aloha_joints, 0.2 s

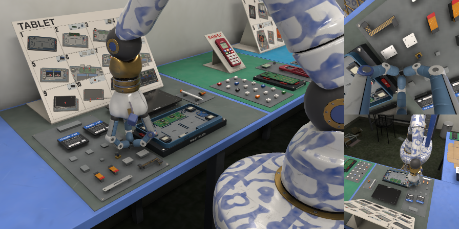R joints -19 29 -2 113 2 37 -15, 466 124 8, 1 1 -100, 86 50 1, 12, tips 0 -15 132, 11 6 132, -12 7 132. Torso joints 413. Base. Camera -84 497 419, 65 -61 -45, -68 -73 -1
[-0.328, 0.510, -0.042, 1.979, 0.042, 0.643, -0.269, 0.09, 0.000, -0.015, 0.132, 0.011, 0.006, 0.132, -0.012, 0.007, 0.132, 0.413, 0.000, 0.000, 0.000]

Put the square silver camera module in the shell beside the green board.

[-0.329, 0.489, -0.043, 1.975, 0.040, 0.668, -0.268, 0.00, 0.000, -0.012, 0.131, 0.008, 0.005, 0.130, -0.008, 0.004, 0.130, 0.413, 0.000, 0.000, 0.001]
